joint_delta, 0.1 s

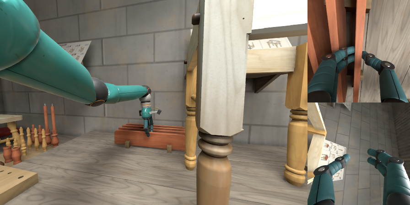R joints 71 44 24 123 103 -62 -18, 415 -134 1322, 25 94 25, -38 -15 91, 40, tips 0 -29 145, 12 28 146, -12 28 147. L joints 65 61 -17 47 65 -93 23, 574 530 769, 3 -10 -99, -83 -56 3, 10, tips 0 12 145, 12 -14 146, -12 -15 147. Torso joints 405. Base. Head 46 5. Camera 163 66 998, 69 71 -9, 72 -70 0

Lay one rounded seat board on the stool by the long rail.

R500500501500500500500501t500499500i500500500m500500500 L502505502507502491504490t500472483i500523489m500526488 E500500
